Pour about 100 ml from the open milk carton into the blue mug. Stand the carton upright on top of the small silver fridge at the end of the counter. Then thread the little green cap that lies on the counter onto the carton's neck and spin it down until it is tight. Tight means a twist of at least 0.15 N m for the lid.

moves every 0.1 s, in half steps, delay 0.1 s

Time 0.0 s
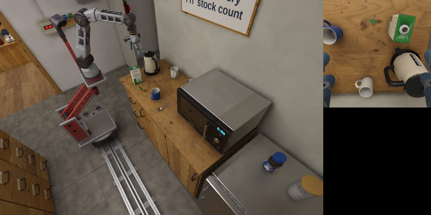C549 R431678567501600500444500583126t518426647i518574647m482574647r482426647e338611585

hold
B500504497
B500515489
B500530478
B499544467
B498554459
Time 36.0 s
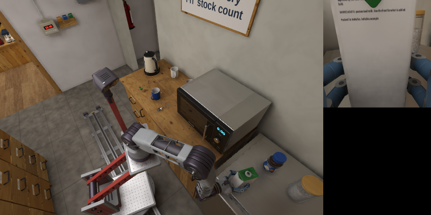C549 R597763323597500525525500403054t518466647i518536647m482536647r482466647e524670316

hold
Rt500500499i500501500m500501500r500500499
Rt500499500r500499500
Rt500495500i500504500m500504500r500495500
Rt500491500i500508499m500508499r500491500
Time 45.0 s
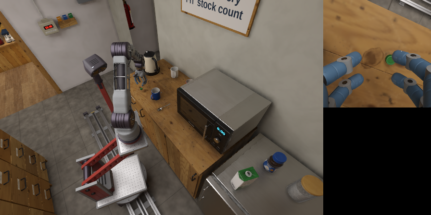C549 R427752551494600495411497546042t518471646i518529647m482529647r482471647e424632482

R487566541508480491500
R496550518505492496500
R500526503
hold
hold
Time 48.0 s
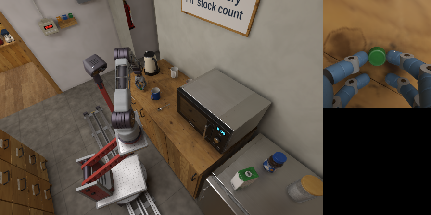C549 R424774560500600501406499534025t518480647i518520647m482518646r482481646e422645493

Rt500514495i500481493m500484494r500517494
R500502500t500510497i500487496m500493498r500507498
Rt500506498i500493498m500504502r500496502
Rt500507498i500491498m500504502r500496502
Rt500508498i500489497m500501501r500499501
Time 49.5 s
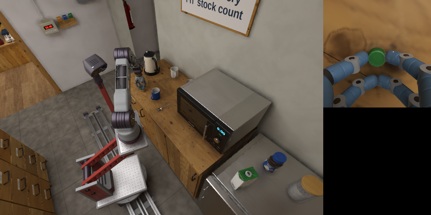C549 R424773560500600500406500534022t518482646i518519646m482506642r482494642e422643492

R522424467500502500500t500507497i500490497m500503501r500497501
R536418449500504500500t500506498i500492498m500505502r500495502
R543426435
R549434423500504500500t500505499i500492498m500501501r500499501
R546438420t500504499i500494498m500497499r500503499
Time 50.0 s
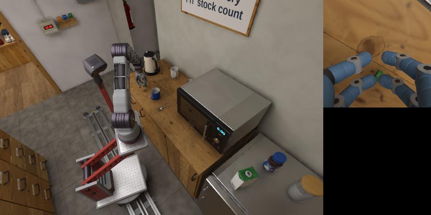C549 R432754548500600501407499536009t518487644i518512644m482510644r482489644e426627476

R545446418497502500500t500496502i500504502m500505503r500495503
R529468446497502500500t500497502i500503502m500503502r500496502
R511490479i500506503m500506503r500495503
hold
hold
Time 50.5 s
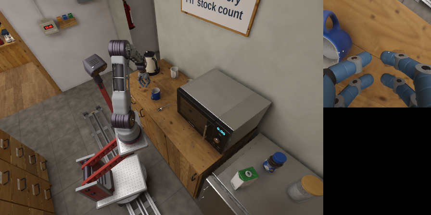C549 R440745534500600500408500538012t518485646i518513646m482513646r482486646e428619465

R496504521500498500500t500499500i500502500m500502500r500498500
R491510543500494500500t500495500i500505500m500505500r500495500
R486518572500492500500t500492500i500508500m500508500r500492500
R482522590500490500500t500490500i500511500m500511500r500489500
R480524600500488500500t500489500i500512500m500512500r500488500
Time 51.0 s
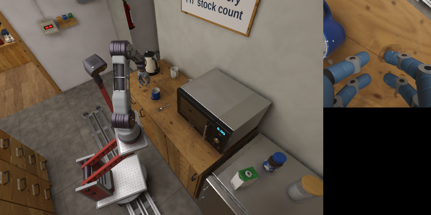C549 R438748545500600500406500534024t518480646i518520646m482520647r482480646e428626475

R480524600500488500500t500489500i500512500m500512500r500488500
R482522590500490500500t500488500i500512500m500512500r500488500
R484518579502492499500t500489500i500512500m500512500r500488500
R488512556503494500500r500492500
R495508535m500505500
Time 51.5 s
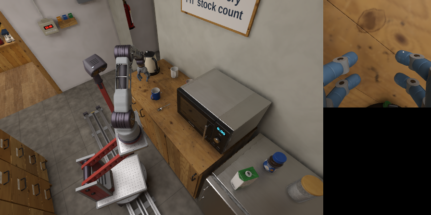C549 R433753568500600500403500525058t518463646i518537646m482537647r482463647e426641489

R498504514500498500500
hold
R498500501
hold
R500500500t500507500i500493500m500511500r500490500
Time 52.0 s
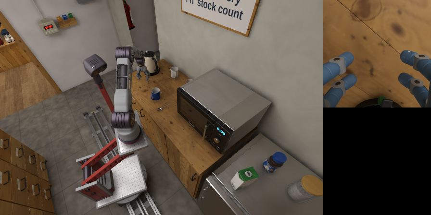C549 R432754571500600500403500524064t518460646i518540646m482540647r482461647e426643491

Rm500514500r500484500
Rm500512500
Rm500508500r500489499
Rm500506501r500493500
Rm500505501
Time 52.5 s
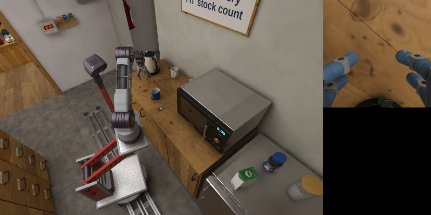C549 R433754571500600500403500524051t518467646i518533646m482553647r482445646e426643491

Rm500505500
Rm500506500
Rm500506500
hold
Rm500505500
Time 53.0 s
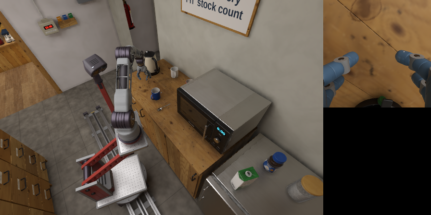C549 R433754571500600500403500524050t518467646i518533646m482562648r482441647e426643491

Rm500505500
Rm500505500
Rm500505499
Rm500504499
R498500501m500503499
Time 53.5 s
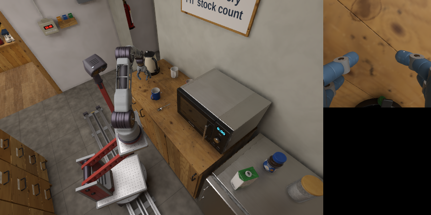C549 R433754571500600500403500524050t518467646i518533646m482570647r482441647e426643491

hold
hold
Rm500501500
hold
hold
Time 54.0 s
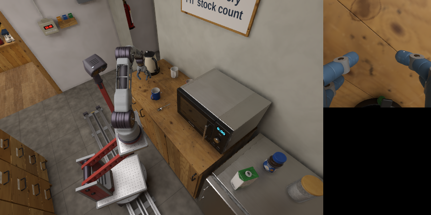C549 R432754571500600500403500524050t518467646i518533646m482572646r482441647e425643491

R501506507508502497500
R500510516515506493500
R496516524523510490500
R495518529527512489500
R495520532530514486500
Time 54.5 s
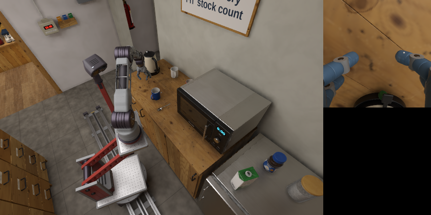C549 R432756575506599511404502529050t518467646i518533646m482573647r482441647e423642490

R495520532530514486500
R492520529528512488500
R494518525527512489500
R495514522523510490500
R496512521519508492500
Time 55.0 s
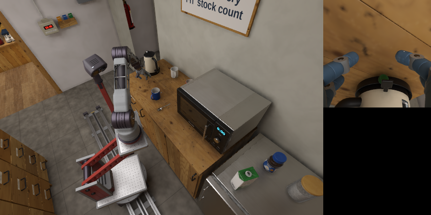C549 R431761584519592534409503541050t518467646i518533646m482573647r482441647e418642491

R499512518517508492500
R498512517517506492500
R497512515515506493500
R498510514513506494500
R497510515513506494500
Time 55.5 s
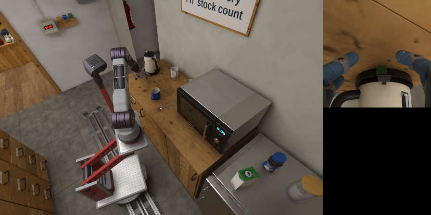C549 R431764588527585545412503547050t518467646i518533646m482573647r482441647e416645493

R497510515515506493500
R497512515515508493500
R497510515515508493500
R496510518515508493500
R496510518516506495500
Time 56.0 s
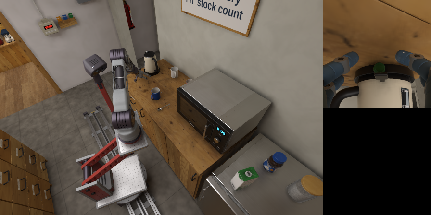C549 R430766593535577553415502552050t518467646i518533646m482573647r482441647e412649496

R497510515513504494500
R497506510512504496500
R499504506
hold
hold
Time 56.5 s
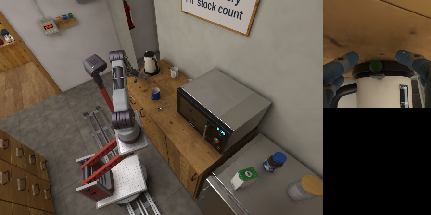C549 R430768596539571559417500555050t518467646i518533646m482573647r482441647e410652497

hold
Rt500496501i500503501m500502500r500497500
Rt500478502i500521502m500509496r500486498
Rt500454496i500545496m500520490r500471491
Rt500442484i500560484m500525484r500463484
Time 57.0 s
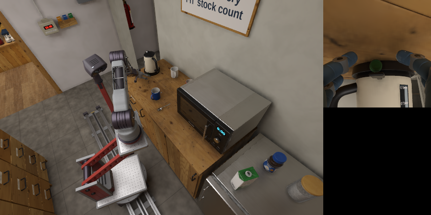C549 R430768596539571559417500556072t518455648i518543649m482577645r482434646e410652497

Rt500453479i500550480m500522485r500469483
Rt500473483i500531483
hold
Rt500493494
Rt500498497
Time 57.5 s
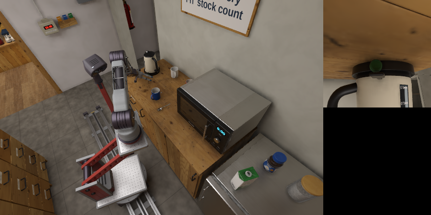C549 R430768596539571559417500556126t518400628i518602629m482602629r482399629e410652497

Rt500505505i500495505
Rt500515513i500488509
Rt500524517i500485511
Rt500516511i500484510
Rt500520510i500484509
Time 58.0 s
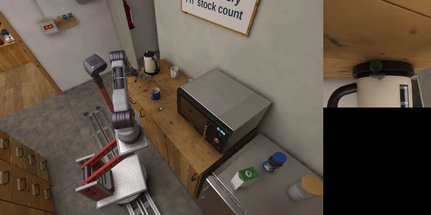C549 R430768596539571559417500556126t518416641i518591638m482602629r482399629e410652497

Rt500517508i500483508
Ri500483507
Ri500482506
Ri500482505
Rt501500500i500482504
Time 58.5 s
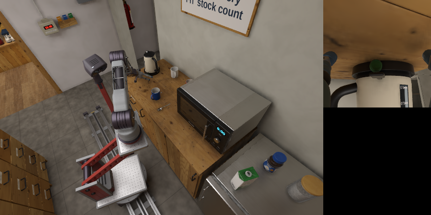C549 R430768596539571559417500556115t518436651i518566649m482602629r482399629e410652497

Ri500484503
Ri500488501
Rt500501500i500491500
R501500502i500494499
R507500509500504500500t499502500i500494499
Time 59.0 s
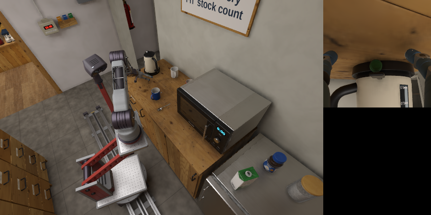C549 R430768596539571559417500556094t519436651i518546652m482602629r482399629e410652497

R516502518500510500500t500503500i500495499
R523504525499514498500t500503500i500495498
R527504527499514498500t500504500i500495498
R524504524500512500500t500505501i500495498r500499499
R516502518502508499500t500505501i500494498
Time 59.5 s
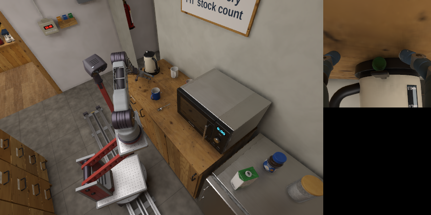C549 R435769601545571555423500563081t519441651i518538649m482602629r482399629e412658501

R507502509t500505500i500494498
R502500503500502500500
Rt500504500
Rt500505500
Rt500506500
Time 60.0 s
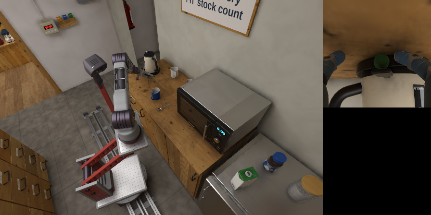C549 R437769603546571553425500566068t519448651i518532647m482602629r482399629e412659501

R502500503t500505500
R506498508t500505499
R509500508t500505499
R508500507t500505499
R505502506t500506499
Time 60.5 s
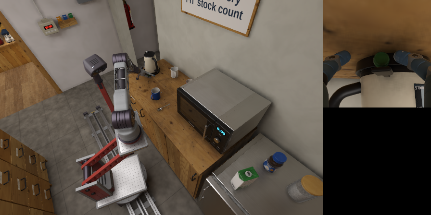C549 R438769604546571553424500566059t519457651i518532647m482602629r482399629e413660502

R505500506t500506499
R504502505t500505498
R504502505t500505498
R504502505t500505498
R504500505t500506498
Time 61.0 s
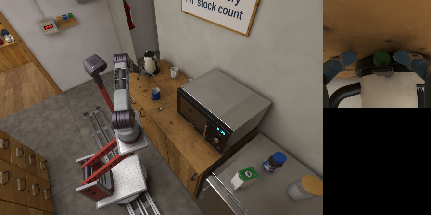C549 R439769605547571553424500566051t519465648i518532647m482602629r482399629e413661502

R502502503t500506498
R502502503t500506497
R502502503
R502500503
hold
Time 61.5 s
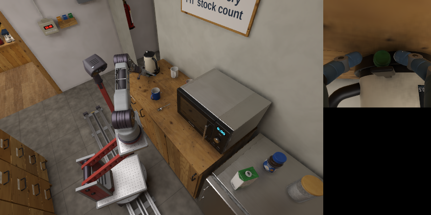C549 R440770606547571553425500566043t518473645i518532647m482602629r482399629e414662503

R501500502
hold
Rt500499501
hold
hold
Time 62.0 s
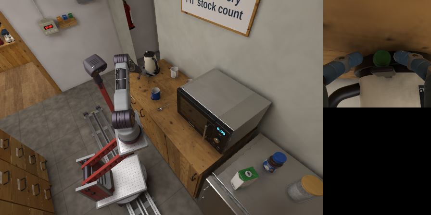C549 R440770606547571553424500566043t518473645i518532647m482602629r482399629e414662503

Rt500501499
R501500502
R501500502500498500500
R501500502t500501499
R502500503t500501499
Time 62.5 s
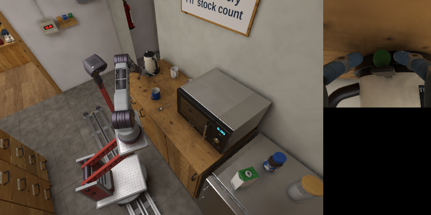C549 R440770607546571554424500565042t518474644i518532647m482602629r482399629e414662503

R502500503
hold
R502500503i500499499
hold
R504500502
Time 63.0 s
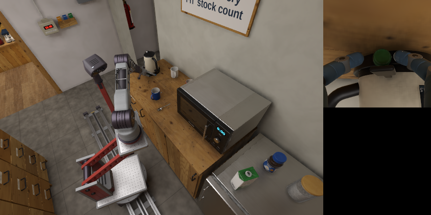C549 R441770607546571554424500565040t518475643i518531646m482602629r482399629e415663503

hold
Ri500501500
Ri500501501
hold
Ri500500501
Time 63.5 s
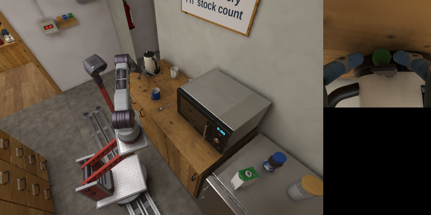C549 R441770607546571554424500565041t518475643i518531646m482602629r482399629e415663503

hold
Rt500505502i500495500
Rt500503502
Rt500504502i500495500
Rt500506500i500495500
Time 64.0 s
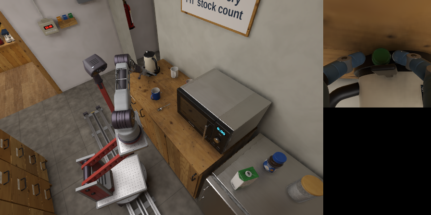C549 R441770607546571554424500565034t518478645i518528647m482602629r482399629e415663503

Rt500507500i500495500
Rt500508499i500495500
Rt500508499
Rt500510497i500494499
Rt500510497i500493498
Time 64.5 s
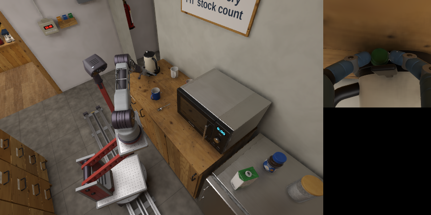C549 R441770607546571554424500565024t518486645i518525648m482602629r482399629e415663503

Rt500510496i500493498
Rt500510496
Rt500510496i500493498
Rt500510496
R496500498
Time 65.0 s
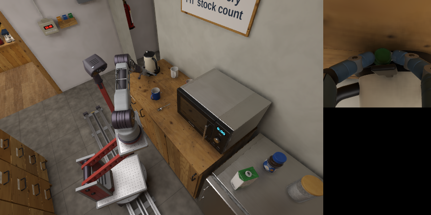C549 R441770607546571554424500565022t518491644i518529648m482602629r482399629e415663503

R490500490
R481498479
R474498470
R470496465
R471494464500502500500
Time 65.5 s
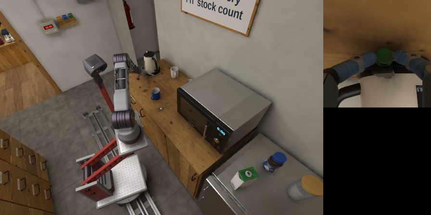C549 R437769603546571554424500565022t518493644i518530648m482602629r482399629e412659501

R471490464
R470486465
R472482468500500500500
R474482470
R477484475
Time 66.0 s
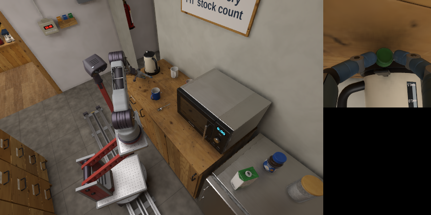C549 R429766594546570554424500565022t518493644i518530648m482602629r482399629e407652496

R484488480
R490492487
hold
hold
hold
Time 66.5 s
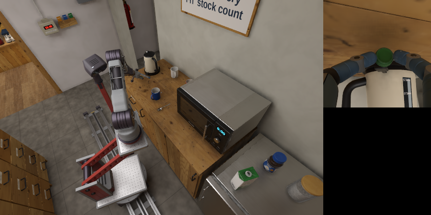C549 R426764590546570554424500565022t518493644i518530648m482602629r482399629e406649495

R502500496495498504500
R503500490489496506500
R506500485485494510500
R505502483483492511500
R506500485483492511500
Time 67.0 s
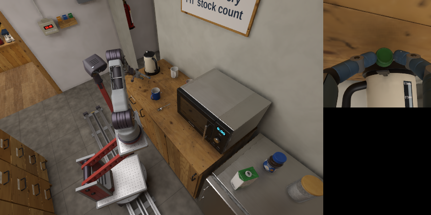C549 R426764588541577549422501563022t518493644i518530648m482602629r482399629e409646493

R504500486482492509500
R506500485482494509500
R504500486485494510500
R504500486485494510500
R504500486485492510500
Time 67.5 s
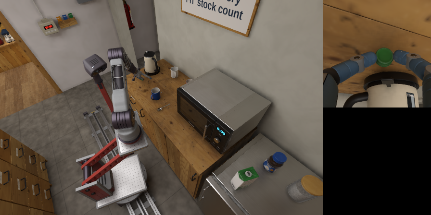C549 R427764584531586540418503557022t518493644i518530648m482602629r482399629e413644492

R506500488483492508500
R504500486482494509500
R503502485480494511500
R505500483482492512500
R508502481477490513500
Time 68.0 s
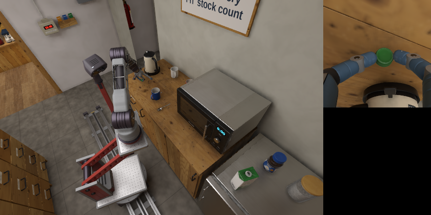C549 R428765580521594527414504552022t518493644i518530648m482602629r482399629e417644492

R508500481476490514500
R508502478474488515500
R507500477472488517500
R507502477471488518500
R507506477471488518500
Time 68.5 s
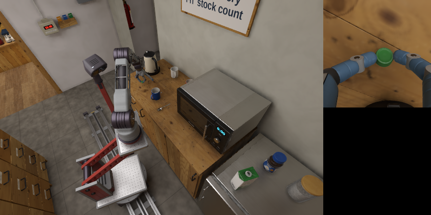C549 R430765574506600507409503542022t518493644i518530648m482602629r482399629e423647494

R508516478474488515500
R506526482479490512500
R504534489486494508500
R501532494
R500518500
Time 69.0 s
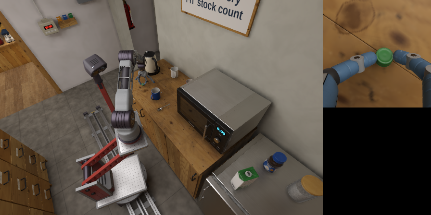C549 R431771569495599489406499534022t518493644i518530648m482602629r482399629e427655499

R500506500
hold
hold
R500500500
R500502500499500498500
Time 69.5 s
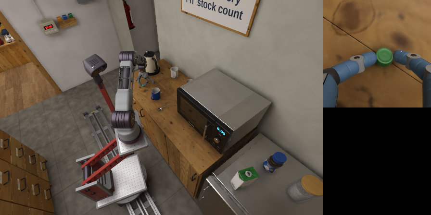C549 R431772569495599489406499534022t518493644i518530648m482602629r482399629e427656499

hold
R500504500
hold
R500504500
R500504500
